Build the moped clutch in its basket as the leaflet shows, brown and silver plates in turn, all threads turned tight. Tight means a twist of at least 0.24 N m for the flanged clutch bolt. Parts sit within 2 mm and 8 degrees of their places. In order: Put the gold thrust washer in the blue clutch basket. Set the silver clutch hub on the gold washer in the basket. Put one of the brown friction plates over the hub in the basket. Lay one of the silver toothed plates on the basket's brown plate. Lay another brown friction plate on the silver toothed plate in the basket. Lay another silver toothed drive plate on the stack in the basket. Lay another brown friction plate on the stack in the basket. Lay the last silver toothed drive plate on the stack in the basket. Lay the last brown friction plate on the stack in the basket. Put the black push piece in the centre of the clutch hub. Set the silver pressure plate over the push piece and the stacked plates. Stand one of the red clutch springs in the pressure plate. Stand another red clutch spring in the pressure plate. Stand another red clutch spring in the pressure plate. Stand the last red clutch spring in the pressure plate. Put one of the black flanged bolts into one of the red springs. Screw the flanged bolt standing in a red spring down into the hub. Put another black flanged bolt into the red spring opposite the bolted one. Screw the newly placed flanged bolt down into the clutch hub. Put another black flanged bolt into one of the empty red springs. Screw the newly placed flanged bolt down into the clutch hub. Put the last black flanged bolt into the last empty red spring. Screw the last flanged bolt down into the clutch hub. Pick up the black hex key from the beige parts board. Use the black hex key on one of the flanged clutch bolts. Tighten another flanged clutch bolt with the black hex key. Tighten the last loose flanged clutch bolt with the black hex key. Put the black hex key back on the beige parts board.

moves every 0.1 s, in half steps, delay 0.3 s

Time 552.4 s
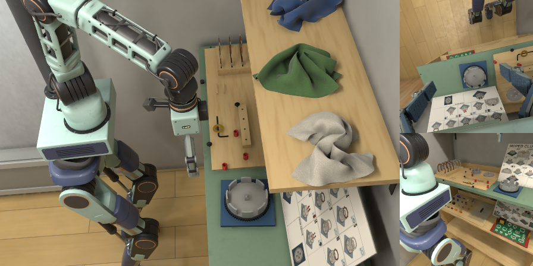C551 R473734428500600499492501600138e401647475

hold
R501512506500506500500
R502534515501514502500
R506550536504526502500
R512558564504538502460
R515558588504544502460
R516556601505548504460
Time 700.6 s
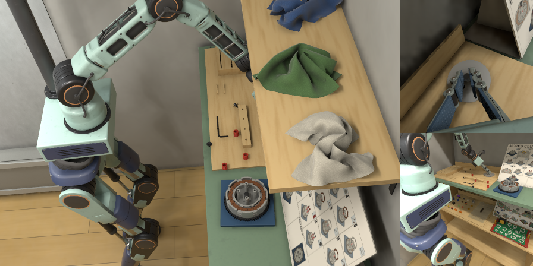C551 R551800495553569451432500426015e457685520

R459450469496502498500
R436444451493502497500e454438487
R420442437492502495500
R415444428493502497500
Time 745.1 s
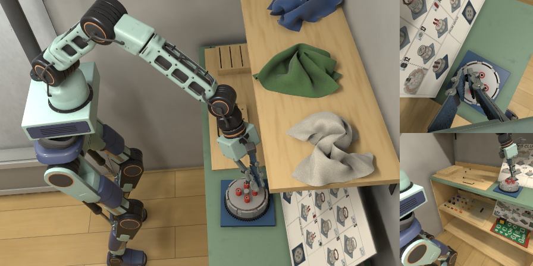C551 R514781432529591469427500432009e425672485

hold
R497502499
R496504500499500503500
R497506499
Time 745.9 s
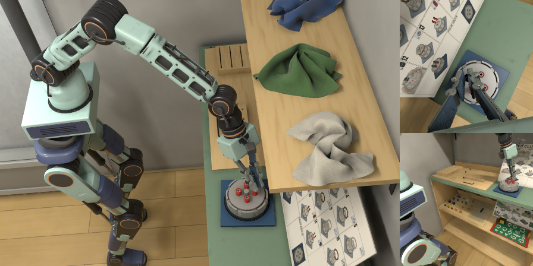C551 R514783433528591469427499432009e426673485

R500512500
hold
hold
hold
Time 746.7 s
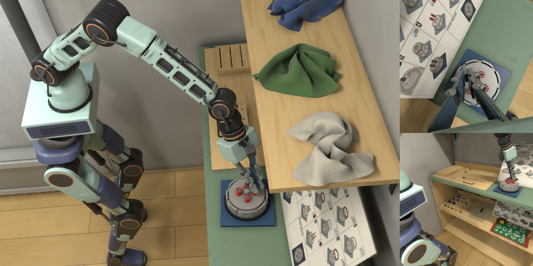C551 R514785433528591469427500432011e427674484

hold
hold
R498490501508492509500
R497480502516484518500
R496484500521478522500e500530451
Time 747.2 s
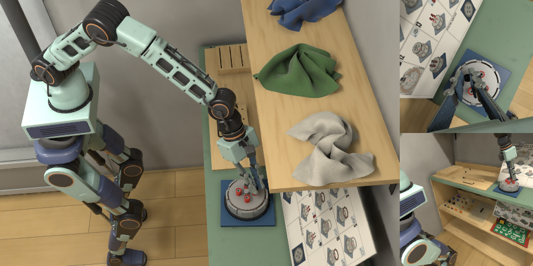C551 R514785433528591469427500432014e427674485

R496500505524474523500e510546451
R498504504518484514500
R500502500508494505500
hold
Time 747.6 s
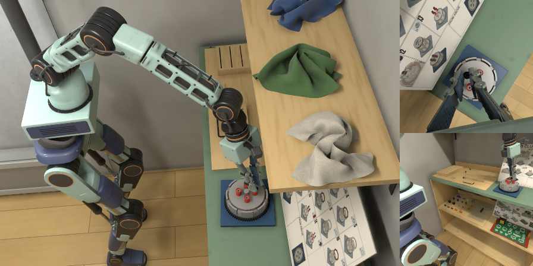C551 R513782433519597483436499423015e426680475

hold
R499504498
R499506498499502498500
R499510498
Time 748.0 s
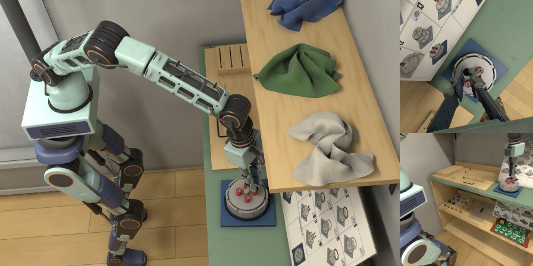C551 R513783434516598490440501420015e427682473

R500514500500500500485
R500512500
hold
hold
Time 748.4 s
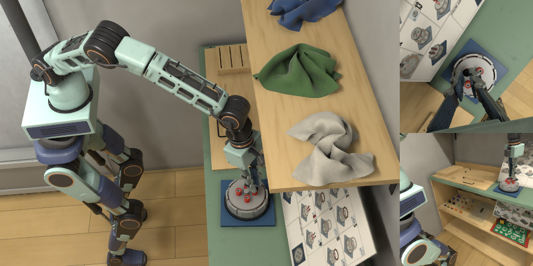C551 R512784433516598489439501420014e427682473

hold
hold
R500502500502508499500
R500502500507546496500
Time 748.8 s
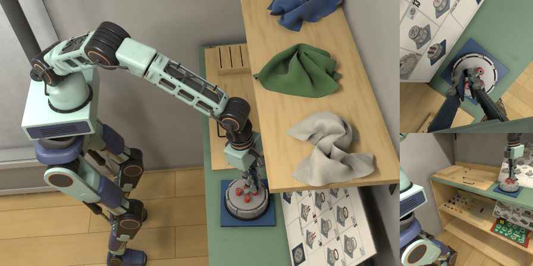C551 R512785433516598490440501420009e427682473

R500502500514588491500
R501502502517608489500
R500502500519612488500
R500504500519612488500
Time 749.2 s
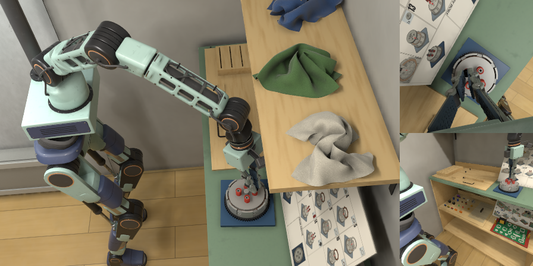C551 R512785433516598489423506437009e428682475

R500504500519612488500
R500504500519612488500
R499504498519612488500
R499504498520612490500
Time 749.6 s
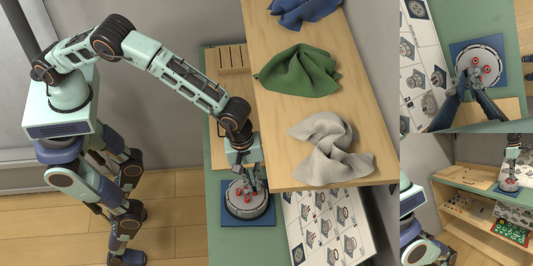C551 R512785433516598489403518516009e431681480

R499508498520612490500
R500508500515586493500
R500508500508540497500
R500508500
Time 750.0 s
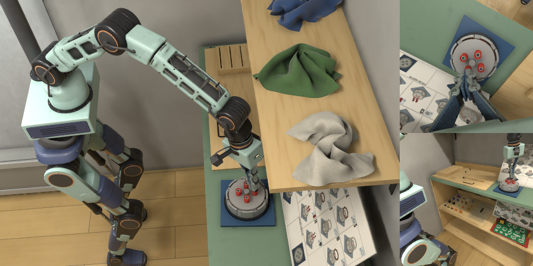C551 R513785433517598489450518585000e434681485

hold
R502500499500500500500
hold
hold
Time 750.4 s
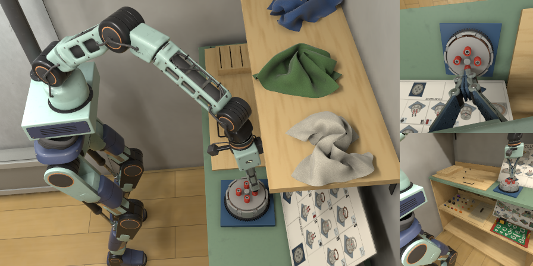C551 R512785433517598490477514596000e434682486

R500502500
hold
R500502500500500500515
hold
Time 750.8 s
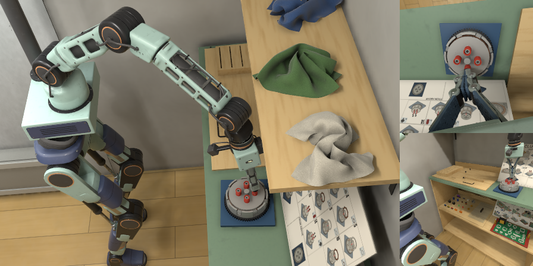C551 R513785433517598490477514596000e434682486

hold
hold
hold
hold
R500496500498486501500
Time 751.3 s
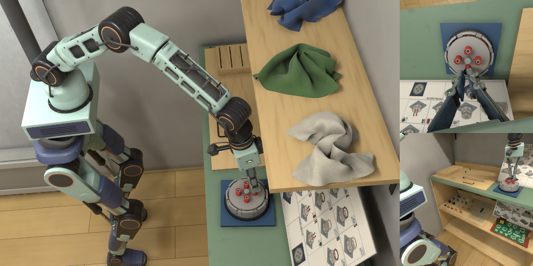C551 R513784433517598489477514596014e434681486

R500490500498468501500
R500488500500442500500
R498490497502420499500
R497492495501408494500
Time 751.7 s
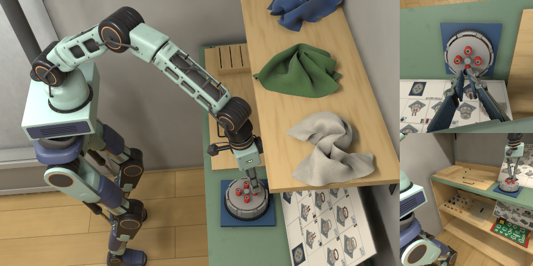C551 R513784433517598490470515594015e433681485

R496494498502404492500
R494494499500402488500
R493496497494404487500
R496498498487402487500
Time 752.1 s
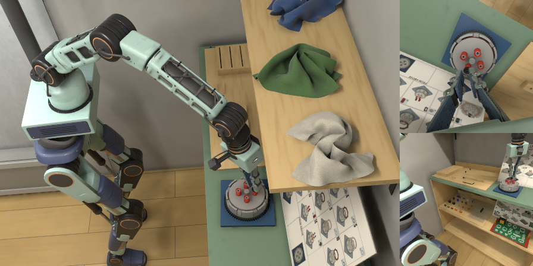C551 R512782433521598502422516561015e427682474

R500500500479404489500
R504504502471408495500
R505506504465414501500
R507508503471432502500
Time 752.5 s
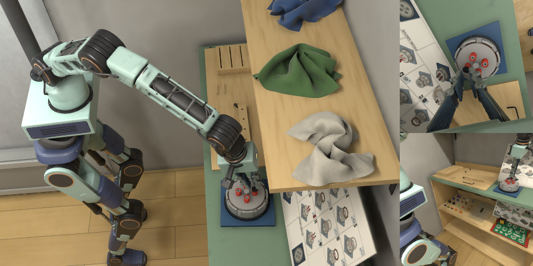C551 R511781432523597511403524492015e423685466

R508506502481452503500
R504504500489476502500
hold
hold
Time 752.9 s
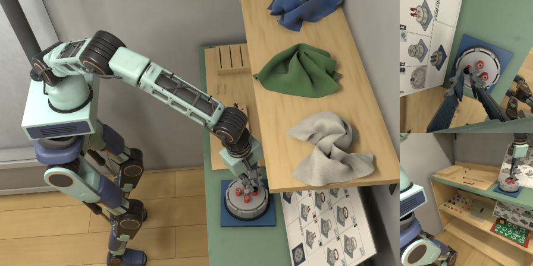C551 R512783433518598502424516437015e425685468

R500500500500500500500
R500500500
hold
R497502499
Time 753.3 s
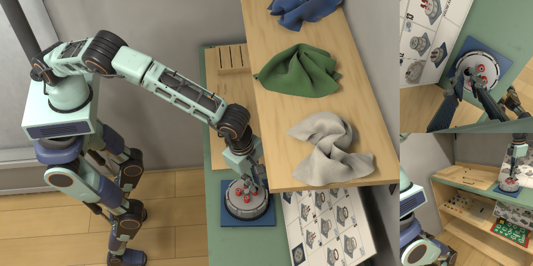C551 R513783433518598500429513431015e425685468

R496506500
R498512501
R500514500500500500485
R500512500
hold
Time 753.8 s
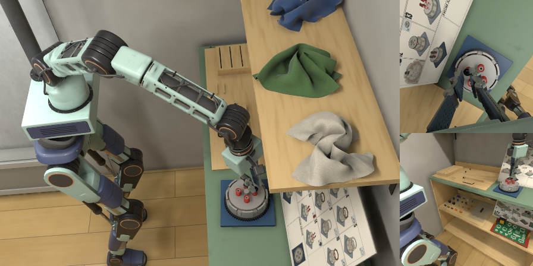C551 R512784433518598500429513431015e425685468

hold
hold
hold
R500500500501508502500
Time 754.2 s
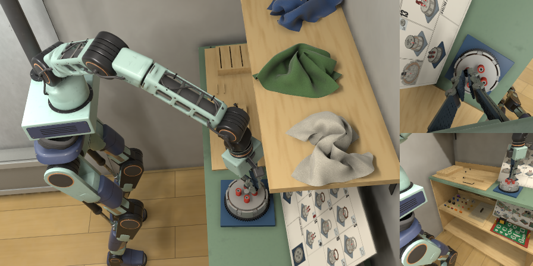C551 R512786433518598500429513431009e426686468

R500502500508550502500
R500502500517594501500
R500502500520614502500
R500502500520616502500
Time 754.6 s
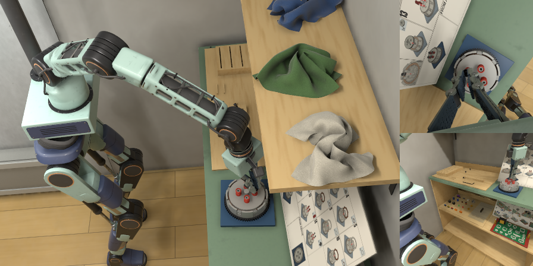C551 R512785433517599500424513436008e426685469

R500502500520618502500
R500504500522618501500e518498529
R500504500522618501500
R497504499521620503500
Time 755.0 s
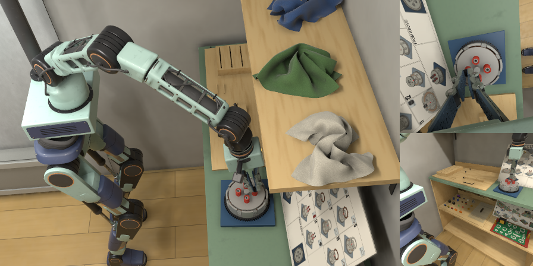C551 R512785433517599500403517516008e429684474

R497504499521618503500
R497504499521616503500
R497504499521618503500
R496504500521620503500
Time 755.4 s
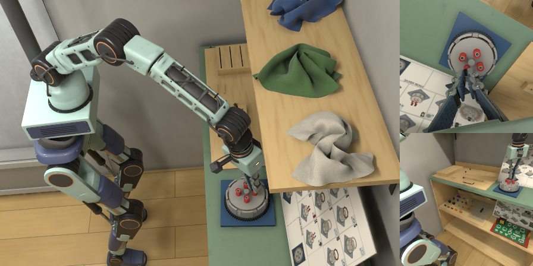C551 R513785433518598500452508587008e433684479

R497504502521618503500
R497504502521618503500
R497504502523618502500
R497504502523618502500
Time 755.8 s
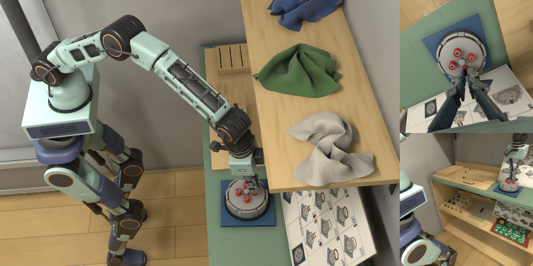C551 R512785433518598500537493593008e436685484

R498504501523616502500
R498504501521616503500
R499504503521616503500
R499504503520618502500
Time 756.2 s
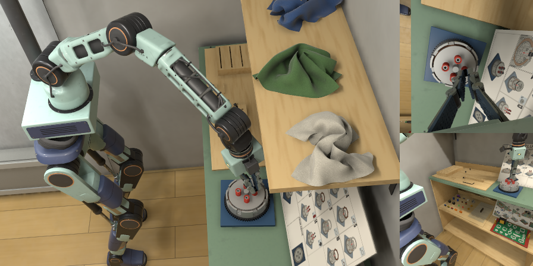C551 R512785433518598500595483528008e439687489

R498504501520618502500
R498504501522618501500
R500504500522616501500e516518521
R500504500521616503500
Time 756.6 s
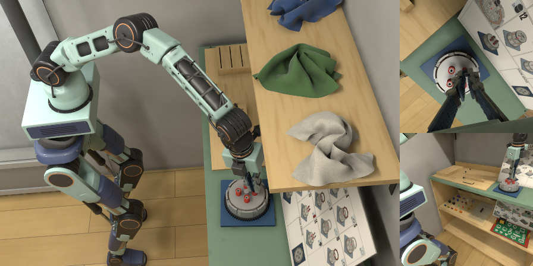C551 R512785433517599500581486443008e442689493

R500504500521618503500
R500504500521620503500
R500504500520618502500
R500504500518608503500
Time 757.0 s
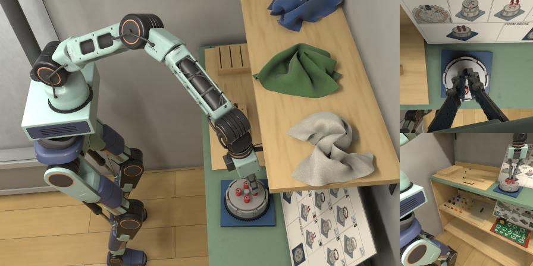C551 R512786433517598501507499400008e445692497

R500502500513568501500
R500504500506526501500
hold
hold
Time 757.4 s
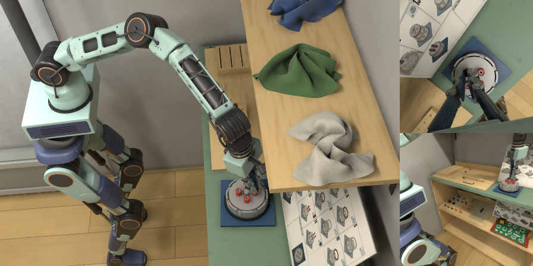C551 R512786433517598500432512428008e447695500

R500504500502500499510
R500504500502500499507
hold
hold
